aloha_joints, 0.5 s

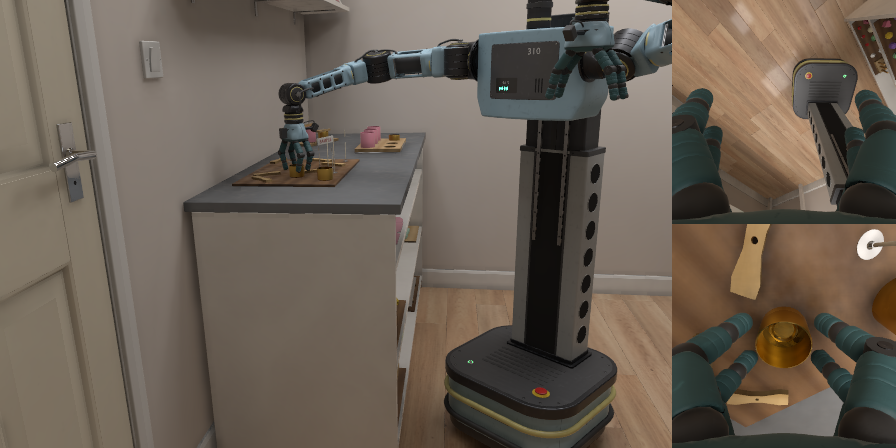R joints 89 79 -103 69 -85 77 79, 434 -584 863, 0 0 -100, 0 100 0, 50, tips 19 -33 131, 19 33 131, -19 33 131, -19 -33 131. L joints 144 75 -116 124 -65 104 -41, 350 289 1095, 0 0 -100, 0 -100 0, 112, tips 19 66 131, 19 -66 131, -19 -66 131, -19 66 131. Torso joints 673. Base. Camera 1485 861 1171, -62 -74 -27, -76 65 -4
[2.508, 1.308, -2.033, 2.165, -1.128, 1.814, -0.714, 1.00, 0.019, 0.066, 0.131, 0.019, -0.066, 0.131, -0.019, -0.066, 0.131, -0.019, 0.066, 0.131, 1.549, 1.386, -1.800, 1.208, -1.485, 1.338, 1.384, 0.44, 0.019, -0.033, 0.131, 0.019, 0.033, 0.131, -0.019, 0.033, 0.131, -0.019, -0.033, 0.131, 0.673, 0.000, 0.000, 0.000]

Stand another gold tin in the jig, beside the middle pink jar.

[2.508, 1.308, -2.033, 2.164, -1.128, 1.814, -0.714, 1.00, 0.019, 0.066, 0.131, 0.019, -0.066, 0.131, -0.019, -0.066, 0.131, -0.019, 0.066, 0.131, 1.548, 1.387, -1.800, 1.211, -1.485, 1.335, 1.385, 0.33, 0.019, -0.026, 0.131, 0.019, 0.026, 0.131, -0.019, 0.026, 0.131, -0.019, -0.026, 0.131, 0.673, 0.000, 0.000, 0.000]
